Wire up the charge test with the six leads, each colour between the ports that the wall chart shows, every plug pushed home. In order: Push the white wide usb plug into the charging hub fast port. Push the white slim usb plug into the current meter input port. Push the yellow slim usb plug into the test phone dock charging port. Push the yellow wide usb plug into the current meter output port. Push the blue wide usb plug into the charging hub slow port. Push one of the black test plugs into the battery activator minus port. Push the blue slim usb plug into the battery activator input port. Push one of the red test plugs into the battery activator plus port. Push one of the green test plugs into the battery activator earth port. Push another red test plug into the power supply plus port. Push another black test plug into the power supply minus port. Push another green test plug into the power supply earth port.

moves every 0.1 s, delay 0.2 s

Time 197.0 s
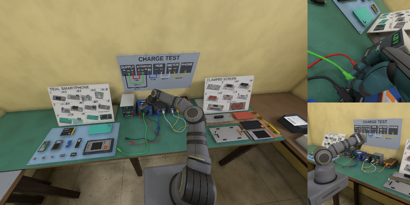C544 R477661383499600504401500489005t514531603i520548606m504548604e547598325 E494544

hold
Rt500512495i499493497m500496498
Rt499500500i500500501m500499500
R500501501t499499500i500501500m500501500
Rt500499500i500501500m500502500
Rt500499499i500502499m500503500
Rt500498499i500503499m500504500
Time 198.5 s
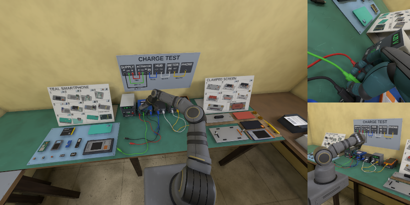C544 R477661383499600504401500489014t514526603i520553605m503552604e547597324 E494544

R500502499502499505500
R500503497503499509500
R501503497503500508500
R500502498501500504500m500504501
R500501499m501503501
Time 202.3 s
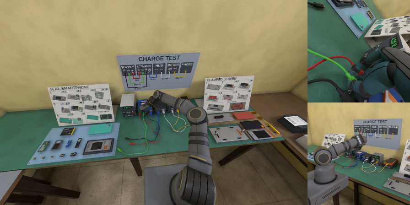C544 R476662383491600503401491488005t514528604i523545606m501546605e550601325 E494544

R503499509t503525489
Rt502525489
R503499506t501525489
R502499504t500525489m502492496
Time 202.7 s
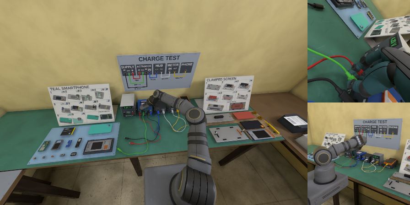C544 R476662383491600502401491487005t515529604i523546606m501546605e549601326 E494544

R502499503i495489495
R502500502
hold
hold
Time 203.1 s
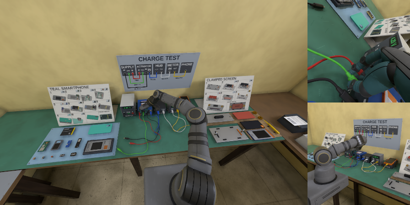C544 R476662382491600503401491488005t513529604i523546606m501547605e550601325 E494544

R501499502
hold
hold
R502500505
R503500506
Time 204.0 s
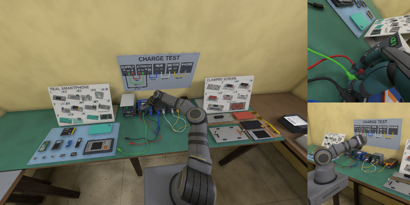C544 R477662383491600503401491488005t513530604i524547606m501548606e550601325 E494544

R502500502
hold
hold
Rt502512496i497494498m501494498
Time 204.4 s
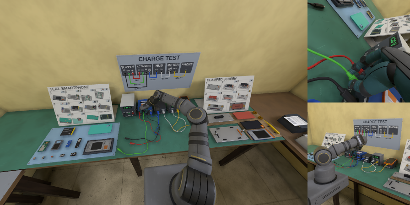C544 R477662382491600503401491488005t512530604i523547606m501548606e551600324 E494544

R501500503t501500500i500500501m500499500
Rt500499500i500501500m500501500
R501500503t500498499i500501499m500501499
Rt499498500i501504500m499502500
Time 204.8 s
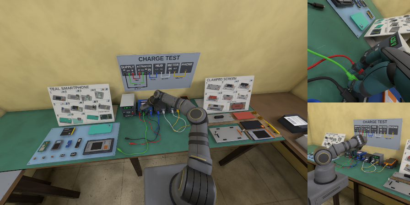C544 R477662383491600503401491488008t513529604i524548607m501550607e550601325 E494544

Rt500498500i500503499m499503500
R501499502t500496501i499506499m500505500
Rt500498500i497504499m502506499
Ri497503500m504506499
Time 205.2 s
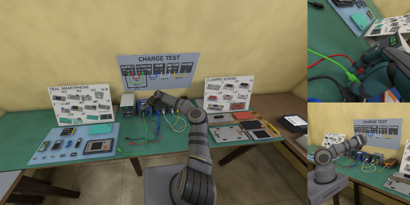C544 R477662383491600503401491488013t512526604i524552606m501551606e550601325 E494544

Rt500498500i497500500m504505499
Rt500498501m503504500
R500499499m503502500
R500495497
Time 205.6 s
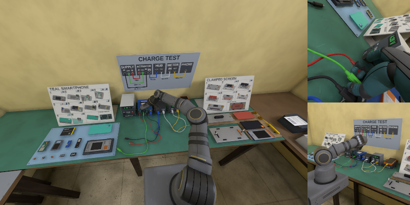C544 R477662383491600503401491488018t513525604i520554605m505556604e550601324 E494544

R500489493m502501501
R500483487500501500500m499498501
R501478479m498497501
R502478475500506500500t500501500m498497500
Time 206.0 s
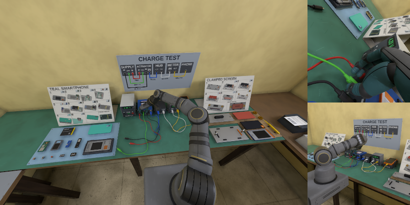C544 R477658381491600504401491489020t512524605i520554605m507557605e552597323 E494544

R502483476499513500500
R502489478498519500500
R501492479498521500500
R501493478498521499500
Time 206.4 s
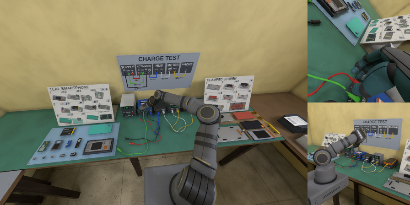C544 R478652372492600504400491503017t513525605i520554605m505555605e559587316 E494544

R500494478498522499500
R499495478498522500500
R498496478499522500500
R498496479499522500500
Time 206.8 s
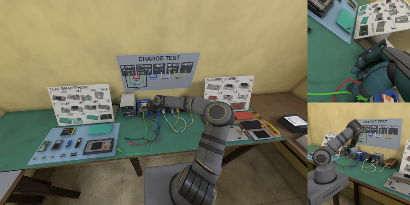C544 R477650364494600504405493531017t513525605i520554605m505555605e558573307 E494544

R497496479499522499500
R498497483499517500500
R499498490499509500500
hold
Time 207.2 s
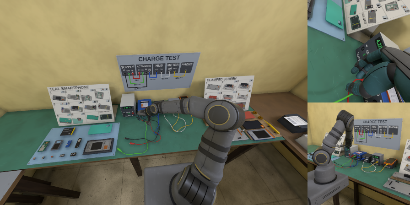C544 R477648356495600505417494556017t513525605i520554605m505555605e549560296 E494544

hold
R500500501500500500500
hold
hold
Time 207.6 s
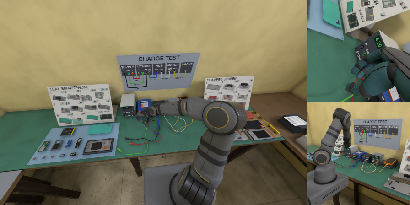C544 R476648355495600504419494558017t513525605i520554605m505555605e547559294 E494544

R501499500
R500497500
R499494500500501500500
R498489499500502501500
R498484498500502502500
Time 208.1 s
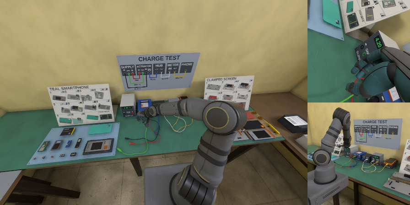C544 R476648355495600504419494558017t513525605i520554605m505555605e547558294 E494544

R497480497500502502500
R497477497501503502500e503494487
R496475496501504501500e503493485
R496474494501505501500e502493483
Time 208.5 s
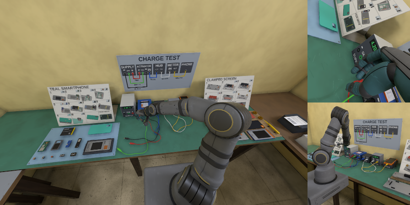C544 R475642354493600505421492560017t513525605i520554605m505555605e547556289 E494544

R496474493501505500500e499492480
R496474491501506499500e497492478
R497476489501507497500e494492477
R497480488501508496500e492492477
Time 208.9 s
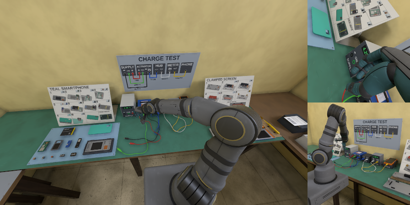C544 R473632352493600507425490565017t513525605i520554605m505555605e547553282 E494544

R497485487501509494500e488492478
R497490487501510493500e484493479
R498497487501512492500e481494480
R499503487500513492500e478496482
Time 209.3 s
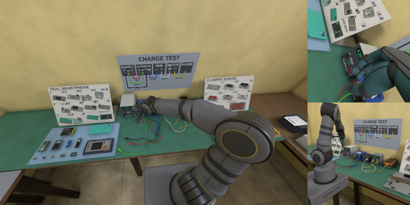C544 R472625347500600509432494573017t513525605i520554605m505554605e543551274 E494544

R499510487500513491500e476497486
R500516487501514490500e474498490
R500521488501515490500e473500495
R501525489501515491500
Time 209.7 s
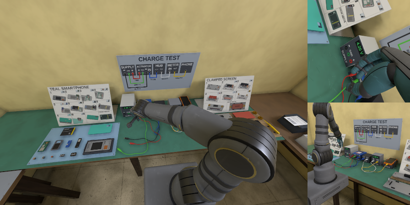C544 R472627342512599508445500583017t513525605i520554605m505554605e535549268 E494544

R502528489500515492500
R503530489500515493500e476503508
R502531489501515495500e479504512
R502531489501514497500e483505517
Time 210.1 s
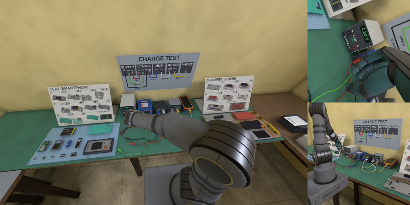C544 R473636338525597505462505592017t513525605i520554605m505554605e525550269 E494544

R500530488501513499500e486506519
R499526488501512501500e490506520
R497522488500512503500e493506521
R495518489500511505500e497506521
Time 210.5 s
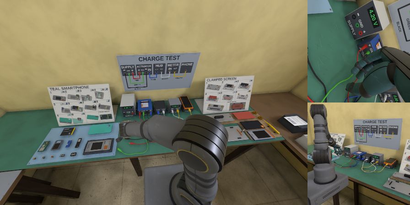C544 R474648333530595502480504598017t513525605i520554605m505554605e519552276 E494544

R493514489501510507500e500506520
R492510490501509508500e503506519
R491506491501509509500e505505518
R491502493501508510500e506504517
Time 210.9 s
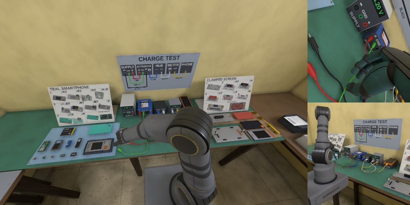C544 R471654329523597499494502600017t513525605i520554605m505554605e519554283 E494544

R491500495501507510500e507504515
R492497496501507509500e508504513
R492496497501506508500e507504510
R493495498501505508500e507503508
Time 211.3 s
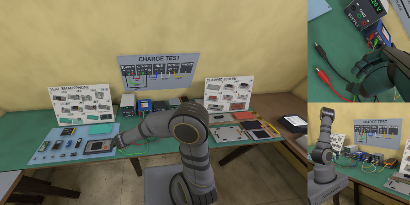C544 R467655326511599499504501600017t513525605i520554605m505554605e521556289 E494544

R494496499501504507500e506502506
R497497500501503505500e504501505
R498497500
hold
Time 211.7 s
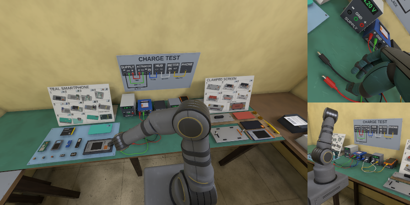C544 R464654325502600500510500599017t513525605i520554605m505554605e524557292 E494544

hold
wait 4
R502499500
hold
hold
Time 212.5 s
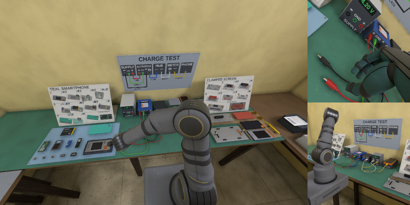C544 R464653325501600500511500599017t513525605i520554605m505554605e524557292 E494544

hold
R499510501
R497520501
R496529501
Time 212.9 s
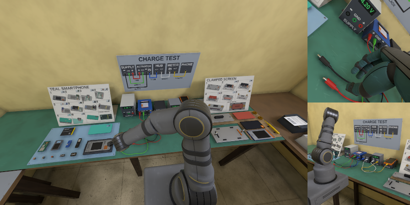C544 R464653325501600500511500599017t513525605i520554605m505554605e523557292 E494544

R496531501499500501500
R497529501
R499524501
R500518500
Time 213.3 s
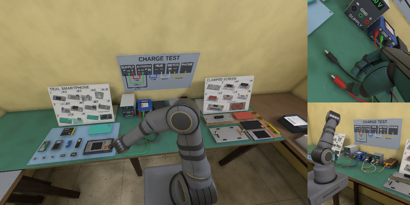C544 R462664325500600500511500599017t513525605i520554605m505554605e518563300 E494544

R500512500e495509509
R500506500e498506506
hold
hold
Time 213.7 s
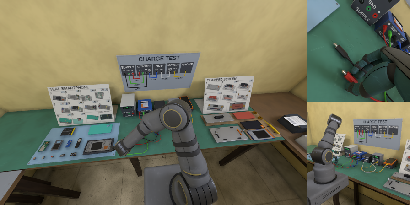C544 R462671325500600499511501599017t513525605i520554605m505554605e516567303 E494544

Rt500504500i500497500m500497500
Rt500506500i500495500m500495500
Ri500495500m500495500
Rt500507499i500495500m500495500
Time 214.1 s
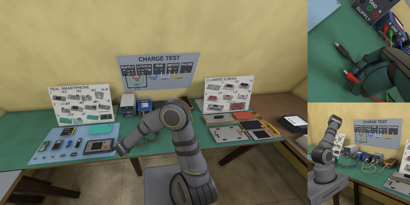C544 R461670325500600499511501599014t512526605i520552605m505552605e516567304 E494544

Rt500508499i500495500m500495500
Rt501504499i500499500m500499500
Rt502514495i499495497m499495497
Rt503524490i498491495m499491494
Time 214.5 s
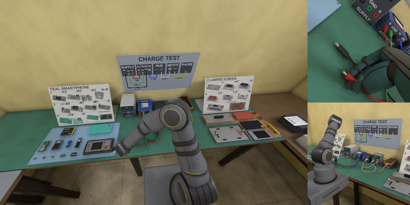C544 R461670325500600499511501599009t512528606i521549606m506549606e516567304 E494544

Rt504529486i497487494m499488493
hold
Rt503527487
R501500501t503526488
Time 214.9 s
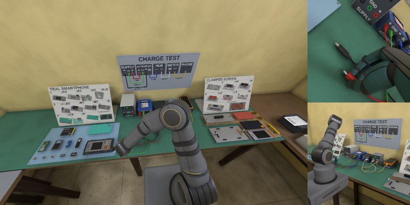C544 R462671325500600499511501599006t513530604i520549605m505548605e516567304 E494544

hold
hold
Rt505526488
hold
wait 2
